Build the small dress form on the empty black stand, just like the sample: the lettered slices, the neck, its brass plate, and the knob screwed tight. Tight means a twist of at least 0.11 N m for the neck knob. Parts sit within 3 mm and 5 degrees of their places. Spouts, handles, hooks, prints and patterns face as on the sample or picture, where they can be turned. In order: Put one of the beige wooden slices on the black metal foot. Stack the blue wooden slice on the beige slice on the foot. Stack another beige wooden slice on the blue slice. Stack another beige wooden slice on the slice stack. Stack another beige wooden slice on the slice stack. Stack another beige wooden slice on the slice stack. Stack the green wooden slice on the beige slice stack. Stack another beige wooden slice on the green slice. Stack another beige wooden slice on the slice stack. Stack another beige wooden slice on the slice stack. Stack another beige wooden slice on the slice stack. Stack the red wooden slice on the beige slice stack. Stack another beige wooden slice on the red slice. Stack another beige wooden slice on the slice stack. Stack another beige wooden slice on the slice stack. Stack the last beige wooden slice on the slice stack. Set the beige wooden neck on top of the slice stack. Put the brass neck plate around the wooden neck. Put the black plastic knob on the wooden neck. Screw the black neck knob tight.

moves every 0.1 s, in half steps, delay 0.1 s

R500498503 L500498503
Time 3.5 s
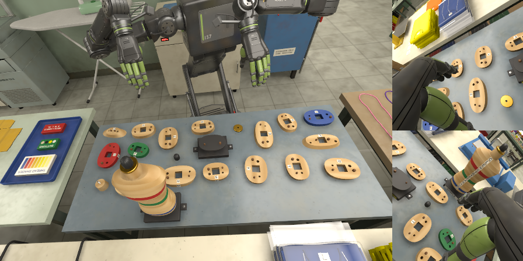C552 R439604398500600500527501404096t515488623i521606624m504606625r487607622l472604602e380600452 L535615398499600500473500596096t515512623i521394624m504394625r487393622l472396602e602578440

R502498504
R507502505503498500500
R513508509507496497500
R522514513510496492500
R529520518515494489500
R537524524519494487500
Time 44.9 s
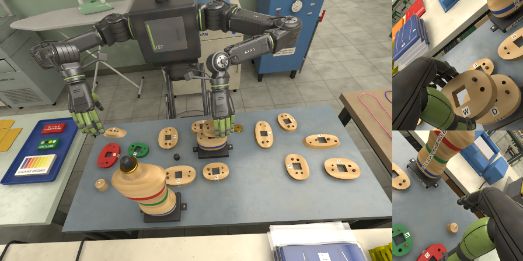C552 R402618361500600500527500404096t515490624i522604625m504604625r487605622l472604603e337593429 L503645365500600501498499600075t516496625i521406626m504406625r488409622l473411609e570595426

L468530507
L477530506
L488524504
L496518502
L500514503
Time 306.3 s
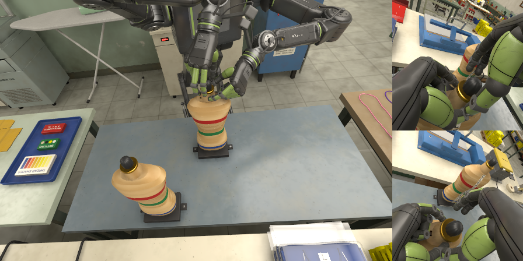C552 R497593366500600499455499411070t515505624i524589625m506591625r490541562l478540556e433530386 L499605366411545493493500600020t516477624i516428625m506455563r490457556l478458551e608592426

R476438503500490500500l500500502
R452432503500480500500r500500502 L498498503500498500500
R433452502500466500500r500500502
R423476502502454501500l501500501 L498498503501498498500
R421490501502450501500r500499501
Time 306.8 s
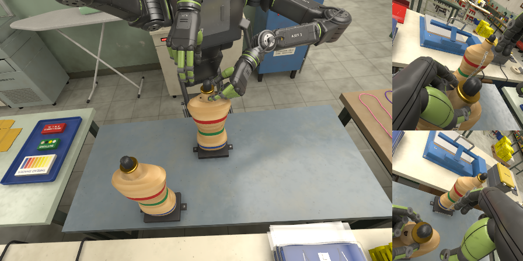C552 R484580366500600499479499402071t515504624i524590625m507590625r490541566l478540559e412532393 L499605366411545492492500600020t516477624i516427625m506455563r490457556l478458551e608592426

R426494502502448501500l500499501e385558542 L499500502500498500500
R426498502502450501500e394564551
R427498503502454501500e407568552
R437498503502464501500
R454500502500476500500
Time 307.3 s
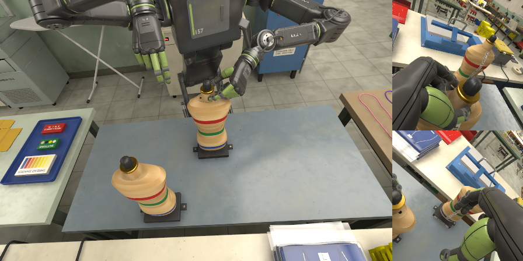C552 R464579366500600500522500402071t515504624i524590625m507590625r490540566l478539560e386549406 L499605366411545492491500600020t516477624i516428625m506455563r490457556l478458551e608592426

R476500503
hold
hold
hold
Lt503485497i501516496
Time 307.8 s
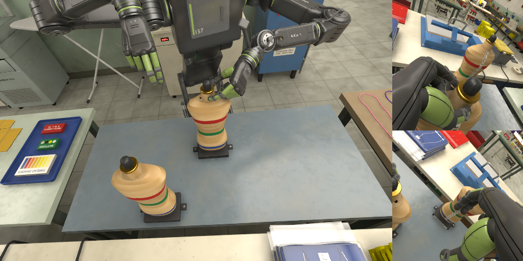C552 R461580366501600500526500404071t515504624i524590625m507590625r490540566l478539560e383552408 L499605366411545492491500600021t516477624i516427625m506455563r490457556l478458551e608592426

Lt501495499i500506499
Lt500501500i500499500
Lt500503500i500497500
Lt500505500i500495500
Lt500518500i500483500m500501505r500501502l500502504
Lt499516500i499486500m500502507r500502506l500501503
Lt499511500m500501509r500501504l501502505
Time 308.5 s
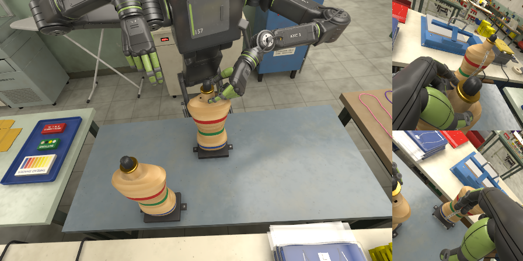C552 R461580366501600500526500403071t515504624i524590625m507590625r490540566l478539560e383552408 L499605366411545492491500600043t516493624i515412626m506457567r490459559l478460553e607593426

Li500499500m500500506l501501503
Lm500499504r500500502
Ll500500502
Lr500500502
Lm500500501r500500502l500500502
Lr500500502
Lr500500502l501500502
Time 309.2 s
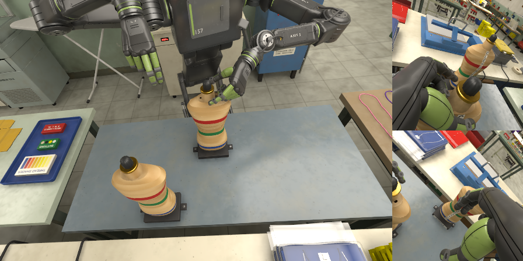C552 R461580366501600500526500403071t515504624i524590625m507590625r490540566l478539560e383552408 L499605366411545492491500600048t515496624i515411626m506456574r490459565l478461559e607593426

hold
Lr500501501
R505498503t500507500i500493500m500494500 Lt500493500i500505500r500501501
R520498502500502500500t500513500i500487500m500488500 Lt500487500i500512500
R542498503500506500500t500513500i500487500m500488500 Lt500488500i500511500
R571498503500512500500t500511500i500489500m500488500 Lt500489500i500512500
R594498502499520502500t500502500i500499500m500499500e585432445 Lt500491500i500511500
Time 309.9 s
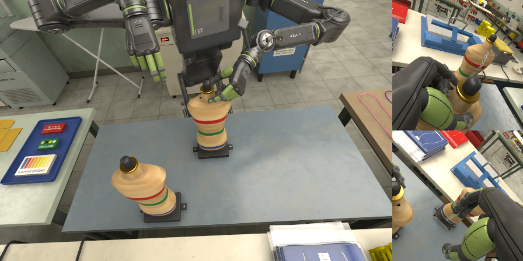C552 R467580366501600500523500403046t515516624i523576625m507578625r490540566l478539560e390546402 L499605366411546492491500600030t515484624i515422626m506456574r490460566l479461560e608593426

R608498502499522502500t501510499i500495500m500496499r500501498l501501498e605428444 Lt500492500i500505500
R610502503498520499500t500502500i500498500m500497500r500501500l501500500e613440450 Lt500500499i500505499
R593524504498512499500i500499500m500498500e595468459 Lt501490498i502514497m500500497r500500498l500500498
R568542504t501510498i500494499m499494499r500500499l500500499 Lt502481495i503523493r500500497
R537546504t500503500i500498500m500499500r500499500l500501500 Lt502478494i503524492m500500497r500500497l501500497
